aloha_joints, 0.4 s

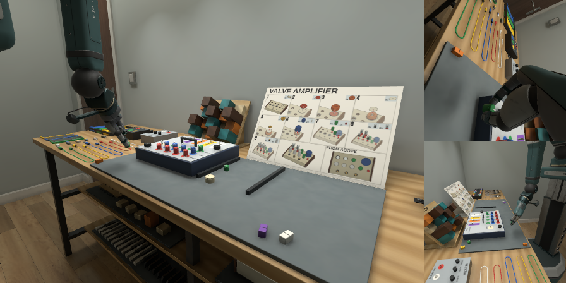R joints -7 60 122 -47 -35, 533 48 92, 26 -32 -91, 83 56 4, 5, tips 15 32 124, 15 61 125, 7 44 67. Torso joints 818. Base. Camera -104 -406 266, 94 23 -23, 24 -97 -1
[-0.117, 1.044, 2.136, -0.826, -0.617, 0.05, 0.015, 0.032, 0.124, 0.015, 0.061, 0.125, 0.007, 0.044, 0.067, 0.818, 0.000, 0.000, 0.000]

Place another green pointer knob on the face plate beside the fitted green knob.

[0.075, 1.018, 2.049, -0.709, -0.627, 0.00, 0.016, 0.038, 0.122, 0.016, 0.055, 0.123, 0.007, 0.044, 0.066, 0.818, 0.000, 0.000, 0.000]
